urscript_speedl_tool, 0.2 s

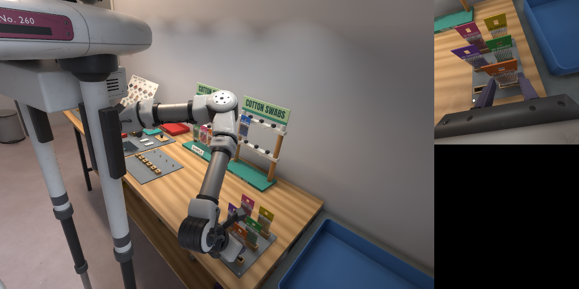R 107 532 425, 50 70 50, 71 0 -71, 47. Base. Camera 1404, 4 45 89, 100 -10 0

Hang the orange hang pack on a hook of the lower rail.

speedl(in_tool([0.145, -0.019, -0.106, 0.00, 0.00, 0.00]), a=5)
rq_move(148)
set_base([0.000, 0.000, 0.00])
